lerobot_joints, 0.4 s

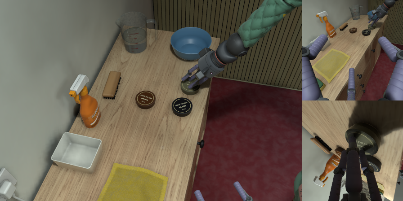R joints 45 13 53 76 101 17 -60, 518 -479 845, 64 2 -77, -77 -3 -64, 32. L joints 20 16 37 118 95 63 16, 436 38 1033, 44 -89 -14, -84 -46 28, 102. Torso joints 266. Camera 497 331 1754, 13 -61 -78, -99 -14 -6
{"right_j1.pos": 45.2, "right_j2.pos": 13.5, "right_j3.pos": 52.9, "right_j4.pos": 76.4, "right_j5.pos": 100.6, "right_j6.pos": 16.7, "right_j7.pos": -59.7, "right_grip.pos": 31, "left_j1.pos": 19.7, "left_j2.pos": 16.4, "left_j3.pos": 37.5, "left_j4.pos": 117.5, "left_j5.pos": 95.1, "left_j6.pos": 63.3, "left_j7.pos": 16.2, "left_grip.pos": 100, "t1.pos": 266.3}

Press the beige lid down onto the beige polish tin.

{"right_j1.pos": 45.7, "right_j2.pos": 15.7, "right_j3.pos": 56.0, "right_j4.pos": 72.2, "right_j5.pos": 102.5, "right_j6.pos": 16.8, "right_j7.pos": -62.2, "right_grip.pos": 31, "left_j1.pos": 19.4, "left_j2.pos": 16.7, "left_j3.pos": 37.4, "left_j4.pos": 117.2, "left_j5.pos": 95.3, "left_j6.pos": 63.1, "left_j7.pos": 16.5, "left_grip.pos": 100, "t1.pos": 265.7}
